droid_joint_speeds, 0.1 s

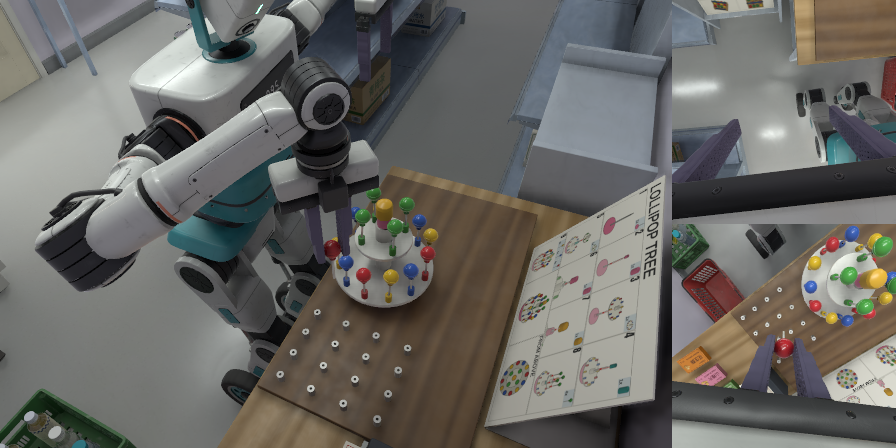R joints 128 56 -97 101 -63 110 -84, 398 -290 289, 0 1 -100, 74 68 0, 26. L joints 138 76 -93 132 129 -113 64, 250 299 259, 0 0 -100, 0 -100 0, 128. Torso joints 356. Base. Camera 612 -690 823, -31 61 -73, 92 40 -6

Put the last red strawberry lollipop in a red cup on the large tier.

[0.29, -0.62, -0.22, -0.29, 0.39, -0.25, 0.08, 0.84, -0.01, -0.02, -0.01, 0.01, -0.01, 0.02, 0.01, 0.00, 0.006, 0.000, 0.000, 0.00]
